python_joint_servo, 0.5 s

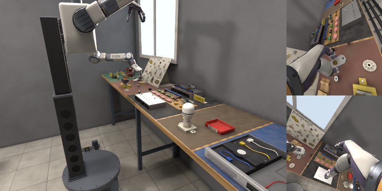R joints 117 13 -78 104 -97 102 -90, 449 47 1373, 0 0 -100, 100 0 0, 96, tips 15 -12 123, 21 106 124, 4 106 125, -13 107 122, -28 104 102. L joints 21 39 -32 91 69 -63 -45, 508 210 892, -1 0 -100, -44 90 0, 31, tips 15 -24 124, 24 -69 125, 7 -70 125, -10 -42 57, -22 -41 52. Torso joints 846. Camera -48 -1210 1237, 38 87 -31, 91 -40 -3
right.servo_j([2.050, 0.225, -1.361, 1.822, -1.687, 1.776, -1.572])
right.gripper.move(0.096)
right.move_thumb(0.015, -0.012, 0.123)
right.move_index(0.021, 0.106, 0.124)
right.move_middle(0.004, 0.106, 0.125)
right.move_ring(-0.013, 0.107, 0.122)
right.move_little(-0.028, 0.104, 0.102)
left.servo_j([0.362, 0.686, -0.552, 1.592, 1.209, -1.099, -0.789])
left.gripper.move(0.031)
left.move_thumb(0.015, -0.024, 0.124)
left.move_index(0.024, -0.069, 0.125)
left.move_middle(0.007, -0.070, 0.125)
left.move_ring(-0.010, -0.042, 0.057)
left.move_little(-0.022, -0.041, 0.052)
torso.move(0.846)

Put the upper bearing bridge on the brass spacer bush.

left.servo_j([0.160, 0.829, -0.396, 1.873, 0.996, -1.018, -0.275])
left.gripper.move(0.017)
left.move_thumb(0.016, -0.041, 0.120)
left.move_index(0.023, -0.061, 0.123)
left.move_middle(0.006, -0.061, 0.122)
left.move_ring(-0.011, -0.043, 0.056)
left.move_little(-0.021, -0.041, 0.051)
